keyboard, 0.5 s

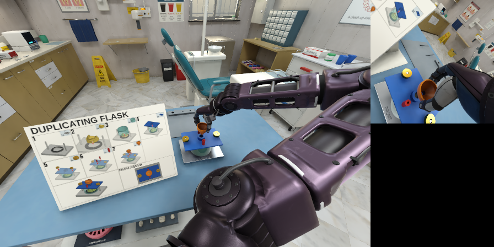R 70 372 409, 0 100 0, -61 0 79, 44, tips 13 6 104, 20 63 105, 6 63 105, -9 35 47, -18 35 43. Base. Head -57 41. Camera 530, 0 66 75, 100 0 0

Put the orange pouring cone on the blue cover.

> f1 w1 x15
